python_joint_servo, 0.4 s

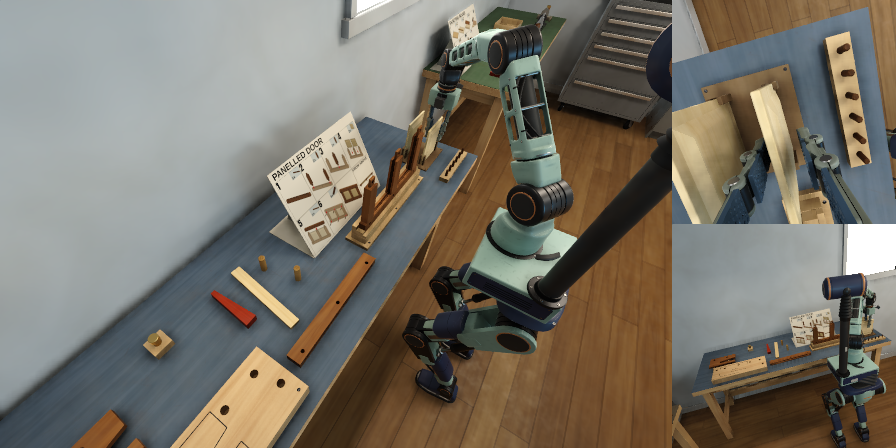R joints 33 38 -18 84 13 60 -143, 428 -396 120, 0 0 -100, -100 0 0, 35. Torso joints 307. Base. Camera 127 763 835, 37 -56 -74, -83 -56 1
arm.servo_j([0.573, 0.664, -0.313, 1.463, 0.219, 1.051, -2.502])
arm.gripper.move(0.035)
torso.move(0.307)
base.move(0.000, 0.000, 0.000)

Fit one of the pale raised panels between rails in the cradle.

arm.servo_j([0.574, 0.663, -0.313, 1.463, 0.219, 1.049, -2.502])
arm.gripper.move(0.000)
